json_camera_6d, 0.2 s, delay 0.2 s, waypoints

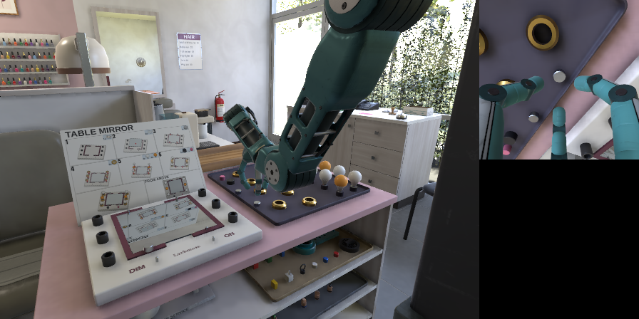R 56 89 888, 2 95 31, -85 18 -50, 46, tips 0 -31 153, 27 16 153, -27 16 152. Base. Camera 427, -2 -95 -30
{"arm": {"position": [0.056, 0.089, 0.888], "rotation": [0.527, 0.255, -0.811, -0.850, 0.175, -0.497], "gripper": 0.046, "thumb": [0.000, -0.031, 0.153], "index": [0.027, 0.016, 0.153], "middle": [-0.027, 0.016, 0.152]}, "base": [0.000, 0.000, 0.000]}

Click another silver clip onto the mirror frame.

{"arm": {"position": [0.057, 0.125, 0.899], "rotation": [0.539, 0.244, -0.806, -0.842, 0.181, -0.508], "gripper": 0.030, "thumb": [0.000, -0.023, 0.152], "index": [0.019, 0.011, 0.153], "middle": [-0.021, 0.011, 0.152]}, "base": [0.000, 0.000, 0.000]}
